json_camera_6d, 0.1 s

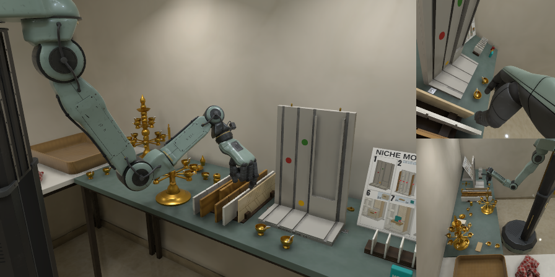R 128 158 1210, 3 94 35, 72 22 -65, 33, tips 20 20 148, 20 92 150, 8 53 89, -14 48 80. Base. Camera 1484, -3 -96 -29
{"arm": {"position": [0.128, 0.158, 1.210], "rotation": [0.691, -0.273, 0.670, 0.723, 0.221, -0.655], "gripper": 0.033, "thumb": [0.020, 0.020, 0.148], "index": [0.020, 0.092, 0.150], "middle": [0.008, 0.053, 0.089], "ring": [-0.014, 0.048, 0.080]}, "base": [0.000, 0.000, 0.000]}

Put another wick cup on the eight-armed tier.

{"arm": {"position": [0.160, 0.202, 1.188], "rotation": [0.846, -0.203, 0.493, 0.532, 0.247, -0.810], "gripper": 0.033, "thumb": [0.020, 0.020, 0.148], "index": [0.020, 0.093, 0.149], "middle": [0.008, 0.053, 0.088], "ring": [-0.014, 0.048, 0.080]}, "base": [0.000, 0.000, 0.000]}
